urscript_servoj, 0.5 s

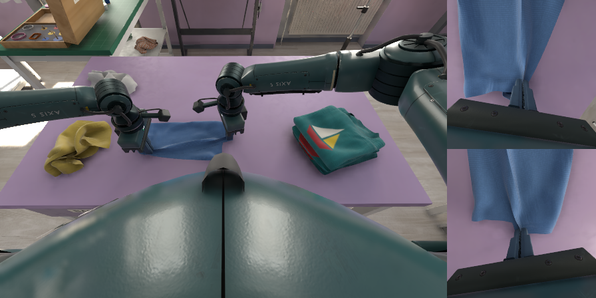R joints 84 14 -106 86 -95 72 -32, 456 -19 835, 1 0 -100, 96 28 1, 2. L joints 78 55 -100 113 -106 74 -29, 403 229 836, 3 0 -100, -100 0 -3, 2. Torso joints 395. Base. Head 0 57. Camera 99 0 1310, 54 0 -84, 0 -100 0
servoj([1.4724, 0.2491, -1.8493, 1.5036, -1.6619, 1.2598, -0.5662]) # right
rq_move(251) # right
servoj([1.3680, 0.9591, -1.7498, 1.9723, -1.8414, 1.2866, -0.5095]) # left
rq_move(251) # left
set_torso([0.395])
set_base([0.000, 0.000, 0.0000])
set_head([-0.0010, 0.9994])

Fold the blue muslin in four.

servoj([1.5710, 0.2879, -1.7966, 1.5861, -1.6293, 1.3291, -0.5031]) # right
rq_move(254) # right
servoj([1.4610, 0.9838, -1.6796, 2.0270, -1.7700, 1.3831, -0.5063]) # left
rq_move(254) # left
